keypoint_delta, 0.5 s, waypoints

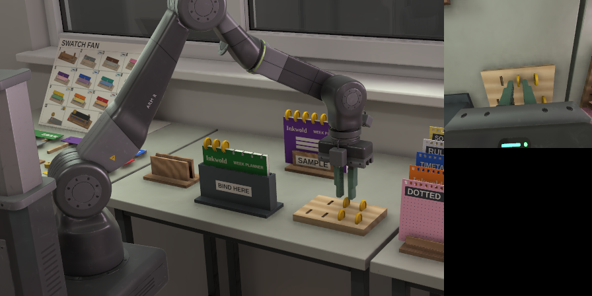R 229 656 1518, 0 100 0, 81 0 -58, 18. Camera 704, -2 33 94, 100 7 0

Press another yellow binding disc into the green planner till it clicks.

R500513500514500489485500510
